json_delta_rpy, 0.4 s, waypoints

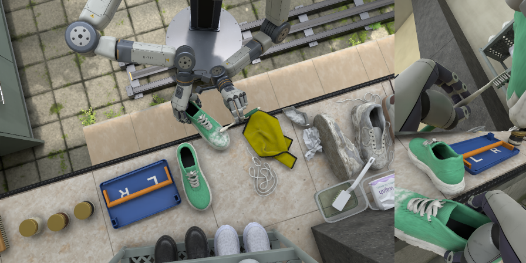R 545 -29 41, 28 42 -86, 83 -55 0, 57, tips 14 12 124, 20 85 126, 4 85 125, -12 83 121, -27 83 109. L 567 138 63, 91 40 -9, -6 -7 -100, 6, tips 14 -34 125, 24 -55 125, 6 -54 124, -10 -43 56, -22 -42 51. Base. Camera 752 -11 1066, -13 0 -99, -5 100 0

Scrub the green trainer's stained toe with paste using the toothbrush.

{"right": {"position": {"x": -0.2, "y": 0.4, "z": -0.1}, "rotation": {"roll": -0.2, "pitch": 0.0, "yaw": 0.2}, "grip": 0.44, "thumb": {"thumb_x": 0.4, "thumb_y": 28.1, "thumb_z": -5.9}, "index": {"index_x": 0.5, "index_y": -14.2, "index_z": -0.9}, "middle": {"middle_x": 0.0, "middle_y": -9.0, "middle_z": -1.1}, "ring": {"ring_x": 0.0, "ring_y": -4.9, "ring_z": -0.9}, "little": {"little_x": -0.1, "little_y": -0.1, "little_z": 0.0}}, "left": {"position": {"x": 8.5, "y": 2.5, "z": 10.1}, "rotation": {"roll": -3.2, "pitch": -1.9, "yaw": 0.8}, "grip": 0.00, "thumb": {"thumb_x": 1.2, "thumb_y": -7.0, "thumb_z": -2.1}, "index": {"index_x": -0.6, "index_y": 2.8, "index_z": -0.9}, "middle": {"middle_x": 0.0, "middle_y": 2.9, "middle_z": -1.1}, "ring": {"ring_x": -0.1, "ring_y": 0.2, "ring_z": 0.5}, "little": {"little_x": 0.3, "little_y": 0.0, "little_z": 0.7}}}
